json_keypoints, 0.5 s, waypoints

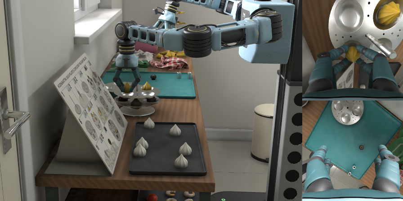R 461 -314 221, 28 20 -94, 57 -82 0, 112, tips 18 -66 131, 19 66 131, -19 66 132, -19 -66 131. L 574 176 110, 0 0 -100, -100 -2 0, 14, tips 19 15 130, 19 -16 130, -19 -16 130, -19 16 130. Base. Camera 400 1782 564, 5 -95 -30, -100 -5 1
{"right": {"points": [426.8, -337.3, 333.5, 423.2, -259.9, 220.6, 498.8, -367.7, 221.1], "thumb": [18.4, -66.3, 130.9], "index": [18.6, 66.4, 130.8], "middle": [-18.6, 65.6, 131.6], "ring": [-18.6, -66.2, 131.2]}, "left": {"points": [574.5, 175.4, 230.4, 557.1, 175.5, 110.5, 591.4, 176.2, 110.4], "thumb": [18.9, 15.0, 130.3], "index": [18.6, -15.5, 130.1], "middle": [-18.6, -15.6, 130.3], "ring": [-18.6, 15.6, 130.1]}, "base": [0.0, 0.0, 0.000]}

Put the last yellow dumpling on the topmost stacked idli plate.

{"right": {"points": [427.1, -337.4, 333.3, 423.5, -260.3, 220.4, 498.8, -367.8, 220.9], "index": [18.6, 66.3, 130.9], "middle": [-18.6, 65.0, 131.7], "ring": [-18.6, -65.7, 131.3]}, "left": {"points": [575.5, 174.7, 217.9, 556.1, 174.6, 97.9, 594.8, 175.6, 97.9], "thumb": [19.0, 17.1, 130.4], "index": [18.6, -17.9, 130.3], "middle": [-18.6, -17.9, 130.5], "ring": [-18.6, 17.8, 130.3]}, "base": [0.0, 0.2, 0.000]}
